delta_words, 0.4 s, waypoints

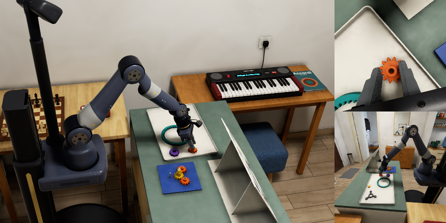R 164 1332 1480, 38 92 -7, -17 0 -99, 29. Base. Camera 1378, 2 61 80, 100 -3 0

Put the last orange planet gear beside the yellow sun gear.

R down 14 near 1 tipaway 0 B500500500
